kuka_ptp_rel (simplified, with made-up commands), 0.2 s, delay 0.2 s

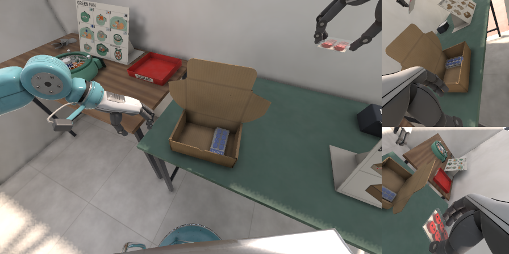R joints 110 72 -61 106 95 -89 -12, 481 -360 373, 16 -21 -96, 73 68 -3, 47, tips 16 16 124, 21 79 125, 4 75 125. L joints 93 55 -85 117 95 -55 -12, 446 133 154, -3 -1 -100, -31 95 0, 57, tips 15 -11 125, 21 -83 126, 4 -83 125. Torso joints 250. Base. Camera 165 -7 513, 60 -6 -80, -9 -100 0

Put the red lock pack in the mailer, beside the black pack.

R: PTP_REL {A1 1.32, A2 -3.66, A3 -0.26, A4 5.58, A5 0.26, A6 0.25, A7 6.95}
R: GRIP(31.5)
R: SET_thumb({thumb_x -1.0, thumb_y -0.8, thumb_z 0.2})
L: PTP_REL {A1 -0.46, A2 -0.06, A3 -0.26, A4 -0.19, A5 -0.27, A6 0.36, A7 -0.21}
L: GRIP(57.0)
SET_torso({t1 3.2})
